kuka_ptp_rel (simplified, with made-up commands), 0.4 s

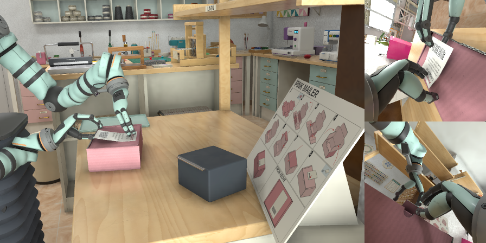R joints 9 16 -64 105 -77 -82 127, 385 -19 872, 94 7 -32, 33 -12 94, 18, tips 12 22 104, 17 53 105, 3 52 105. L joints 39 12 -26 101 73 -101 -22, 478 4 861, 35 3 -94, 5 100 5, 50, tips 12 -7 104, 18 -69 106, 3 -71 106. Torso joints 241. Base. Camera 458 -1001 1142, 17 95 -26, 98 -18 -3

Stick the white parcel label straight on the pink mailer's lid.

R: PTP_REL {A1 -1.55, A2 0.10, A3 -1.23, A4 1.41, A5 -1.05, A6 -0.83, A7 -0.52}
R: GRIP(16.1)
R: SET_thumb({thumb_x 1.0, thumb_y 3.1, thumb_z 0.6})
L: PTP_REL {A1 -0.04, A2 0.03, A3 -0.03, A4 0.17, A5 0.01, A6 -0.09, A7 0.13}
L: GRIP(55.7)
